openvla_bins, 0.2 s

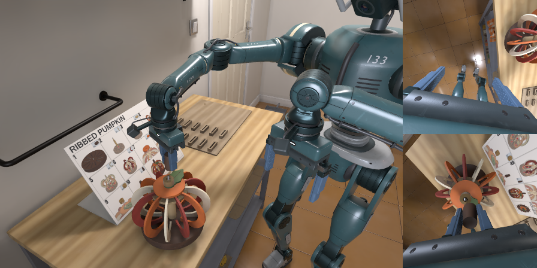R -93 83 754, 3 84 54, -62 -41 67, 31. L 193 98 568, 1 84 54, -58 -44 69, 110. Base. Camera 719, -1 -84 -54

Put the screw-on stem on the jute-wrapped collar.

126 141 126 128 123 125 1 128 128 128 128 128 128 255 128 128 128
